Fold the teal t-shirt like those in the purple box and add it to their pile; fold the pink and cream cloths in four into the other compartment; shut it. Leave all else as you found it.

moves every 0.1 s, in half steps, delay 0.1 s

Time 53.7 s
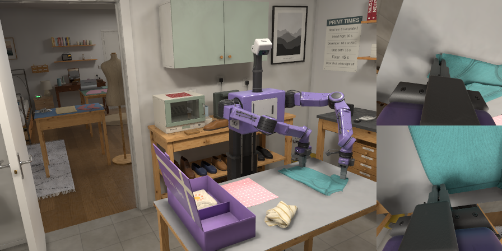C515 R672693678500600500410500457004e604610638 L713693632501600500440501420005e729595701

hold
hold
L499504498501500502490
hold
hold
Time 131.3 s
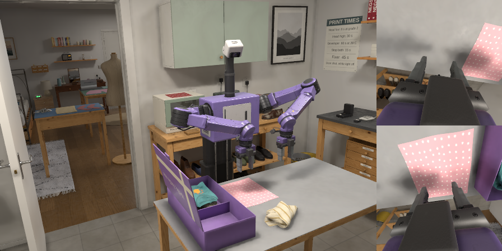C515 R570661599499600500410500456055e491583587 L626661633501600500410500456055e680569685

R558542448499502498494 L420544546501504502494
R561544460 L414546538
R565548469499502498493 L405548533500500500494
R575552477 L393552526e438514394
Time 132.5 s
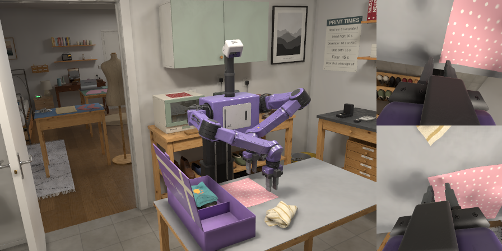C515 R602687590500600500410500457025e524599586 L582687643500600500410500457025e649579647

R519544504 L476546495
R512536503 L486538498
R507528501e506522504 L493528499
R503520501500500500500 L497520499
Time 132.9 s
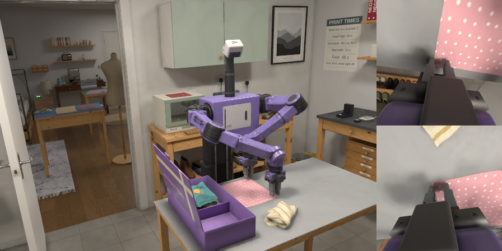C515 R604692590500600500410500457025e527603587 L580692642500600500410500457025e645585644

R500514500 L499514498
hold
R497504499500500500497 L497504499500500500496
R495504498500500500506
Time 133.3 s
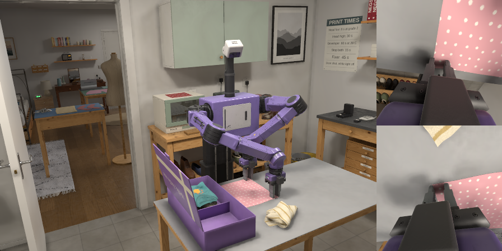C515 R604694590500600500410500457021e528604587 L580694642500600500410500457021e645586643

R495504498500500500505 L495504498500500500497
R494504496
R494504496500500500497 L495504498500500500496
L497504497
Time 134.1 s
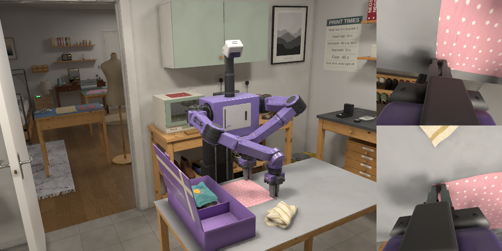C515 R603694590501600500410501457012e526604587 L578694641500600499410500457012e643586643

hold
hold
R497504497501500502494 L499504498501500502494
R497504499501500502494 L499504498501500502494
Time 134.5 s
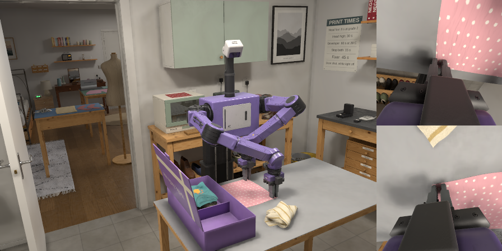C515 R602694590500600500410500457002e526604587 L578694641500600500410500457003e643586643

R497504499501500502495
L499504498500500500495
hold
hold
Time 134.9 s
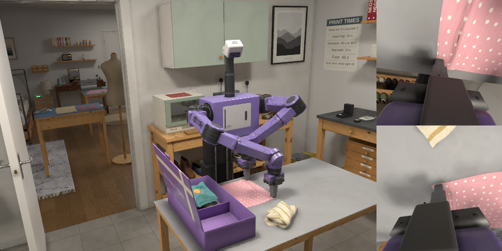C515 R602694590500600500410500457000e526604587 L578694641500600500410500457000e643586643

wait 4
R497496499 L499496498
R497488499 L499488498
R497482499 L499482498
R497480499500500500522 L497478499500500500522
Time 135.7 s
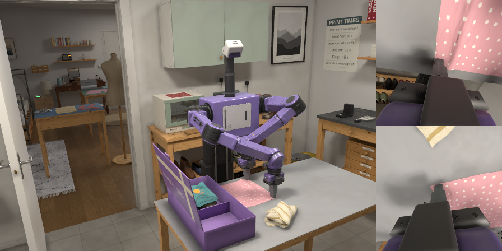C515 R602692589500600500410500457000e525603587 L577692641500600500410500457000e643585643

R497482499 L497482499
R496488500500500500529 L497486497500500500532
R495492498 L496492495
R492494497 L493494494
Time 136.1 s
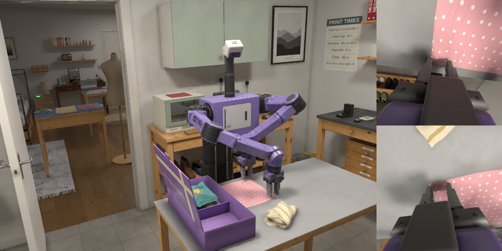C515 R601690589500600500410500457044e525601586 L577690641500600500410500457044e643583643

hold
hold
hold
hold
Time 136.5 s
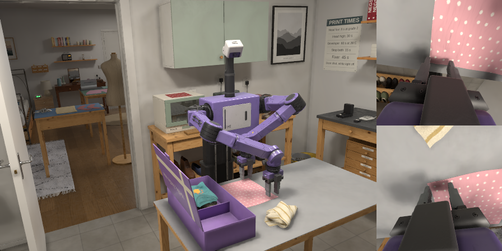C515 R601689589500600500410500457044e524601586 L576689640500600500410500457044e643583643

hold
hold
R496506500500500500503e493510499 L498506496500500500503e504512498
R492514497500500500506 L496514495500500500506
R492518497 L495518494
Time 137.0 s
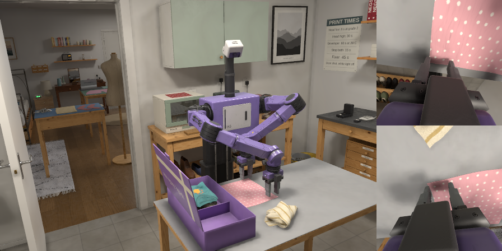C515 R600690589500600500410500457050e523602586 L576690640500600500410500457050e643584643

R494518496 L497518493
R495518498 L498516496
R497516499 L499516498
R500512500 L500514500
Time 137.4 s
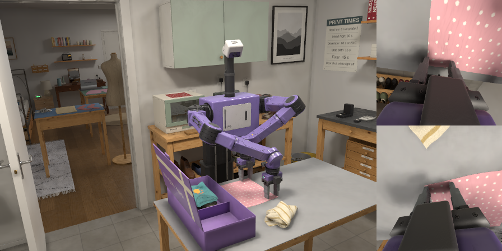C515 R599693588500600500410500457050e523603586 L576693639500600500410500457050e642586642

R500510500 L500512500
hold
hold
hold
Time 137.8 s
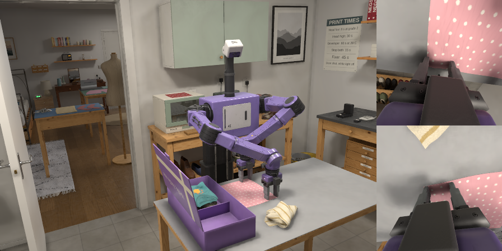C515 R599694588500600500410500457050e523603586 L576694639500600500410500457050e641587642

R500506500500500500495 L500506500500500500495
hold
hold
hold
R500506500500500500497 L500506500501500502497
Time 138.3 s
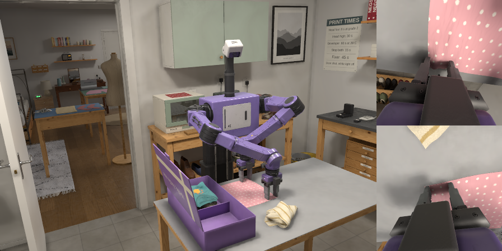C515 R599694588500600500410500457045e523603586 L575694639500600500410500457045e641587642

hold
hold
hold
R498506501501500502495 L500506500500500500495
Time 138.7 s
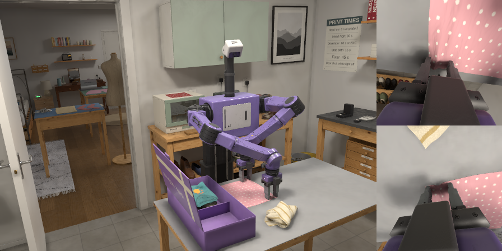C515 R599694588500600500410500457042e523603586 L575694639500600500410500457043e641587642

hold
hold
hold
R498506501500500500497 L500506500500502500496
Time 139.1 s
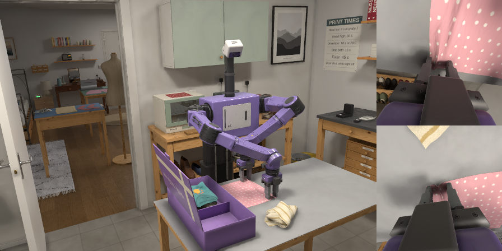C515 R599694588500600500410500457035e523603586 L575694639500600500410500457034e641587642

hold
hold
hold
R499506498501500502495 L502506499500500500496
hold
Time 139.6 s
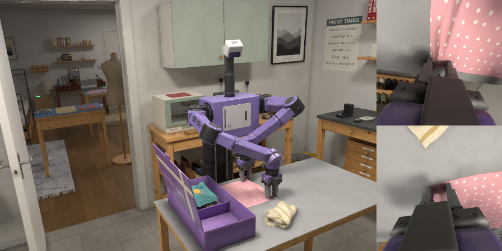C515 R599694588500600500410500457030e523603586 L575694639500600500409500458031e641587642

R499506498500500500496 L502506499500500500496
hold
R499506498500500500496 L500506500500500500495
hold
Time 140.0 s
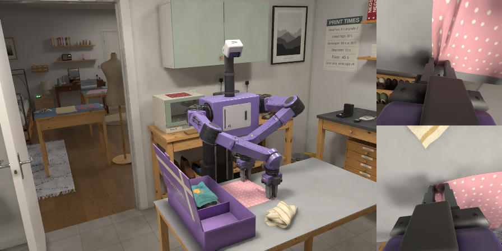C515 R599694588500600500409500458023e523603586 L575694639500600500410500457023e641587642

R500506500501498502496 L500506500500500500496
hold
hold
R498506501500500500500
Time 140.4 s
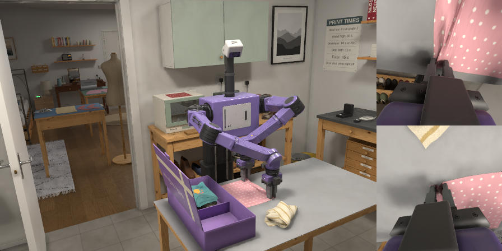C515 R599694588500600500410500457019e523603586 L575694639500600500410500457020e641587642

R498506501500500500496 L502506499500500500496
hold
hold
R499506498500500500496 L500506500500500500494
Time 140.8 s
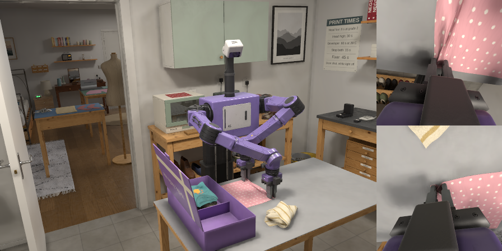C515 R599694589500600500410500457016e523603586 L575694639500600500410500457017e641586642

hold
R499506498500500500494 L500506500500500500494
R499506498501500502494 L500506500501500502494
hold
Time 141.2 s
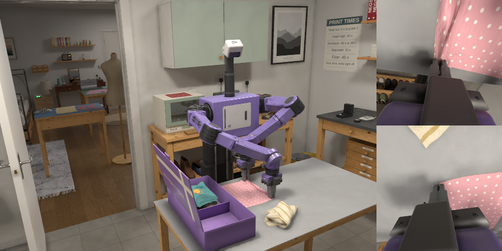C515 R599694589500600500410500457004e523603586 L575694639500600500410500457009e641586642

hold
R499506498500500500500
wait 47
R503500501 L504500500
R508494503 L508492503
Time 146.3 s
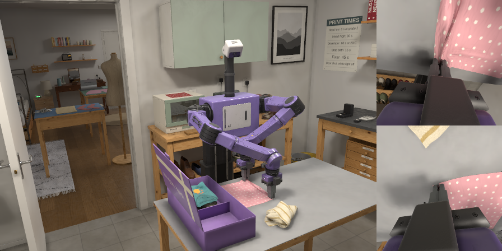C515 R599694589500600500410500457004e523603586 L576694639500600500410499457009e642586642

R515490504 L514488507
R521486508500500500495e515498504 L517486510
R526486510e518502505 L523488512500500500495e523490512
R530490513 L525490513e525492513
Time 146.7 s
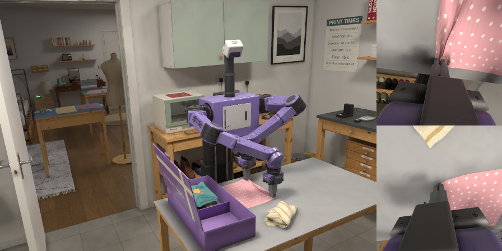C515 R603692590500600500410500457002e525603587 L578692640499600500410499457002e644584643

R534492513 L532492514e529492516
R539494513 L539494513e532490518
R547494516 L547496516e538488522
R551496517 L552496518e543488527
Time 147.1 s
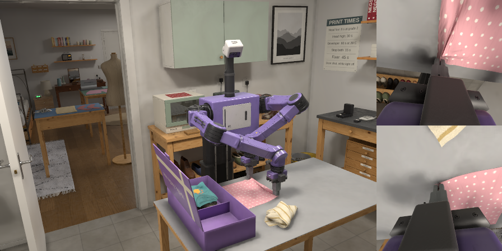C515 R608691591500600500410500457002e531603588 L584691642499600500410499457002e649583646

R558496518 L557496521e544488531
R562498521 L562498521e549488535
R569498522 L567498523e554488542
R567496523499500498500 L567498523e553490544
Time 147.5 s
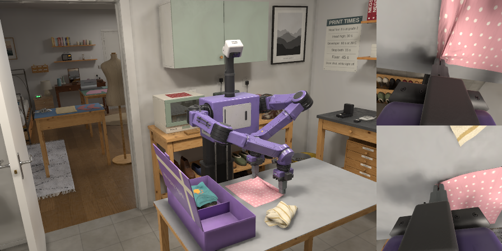C515 R619690594500600500410500457002e539605592 L595690645499600500410499457002e657581651

R549490516 L549490517501500497500e537486534
R525482507500500496500 L526482508503500497500
R502474499502500495500 L503474501502500495500
R489468494504500494500 L489470494503500492500
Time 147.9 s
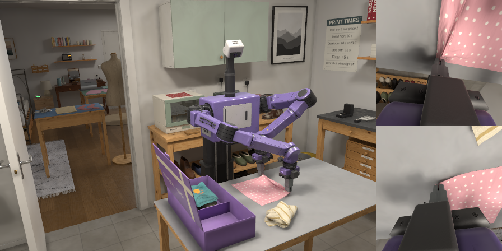C515 R623687596502600500410502457002e544605594 L599687647501600500410501457002e662578655

R483466490505500491500 L481468491505500491500
R477466488505500491500 L478466490506500489500
R474466485506500489500 L475466487508500488500
R469468483507500486500e432490469 L469468485507500486500
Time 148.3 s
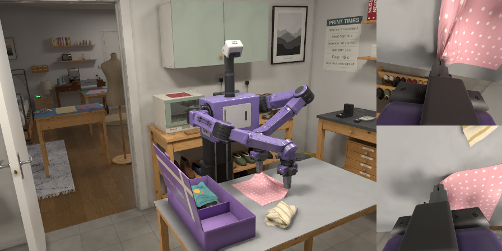C515 R620683594506600502410507457002e537601591 L596683645506600503410507457002e656573653

R461472480510500483500 L462472479508500483500
R455476478511500480500 L455474478509500481500e427488464
R452480475512500477500 L453482477512500477500e417496460
R449488474512500477500 L450486476512500477500e410504461
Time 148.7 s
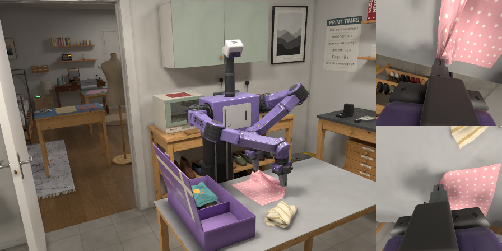C515 R614679591516598507411518458002e524601586 L590678642516598507411518458002e645571648

R449494474514500476500 L450494476514500476500e404510462
R447504475514500476500 L447502475512500477500e403516464
R449510474511500475500 L448512477512500477500e403524469
R452518475512500477500 L451518478510502478500e406534472
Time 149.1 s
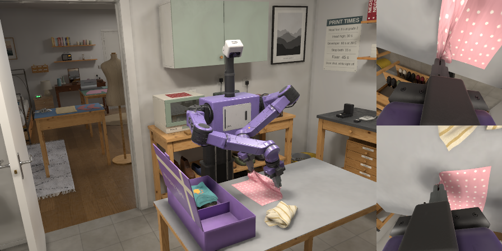C515 R605679587531594514415534460002e509604584 L581679638530594515415534460002e630573642

R455524478510500478500 L454524479511502480500e423548475
R461530480509500481500 L459528481510500483500e437560477
R466534482508500483500 L467532484509500485500e454568481
R471534484507500486500 L472534486505500487500e467574484
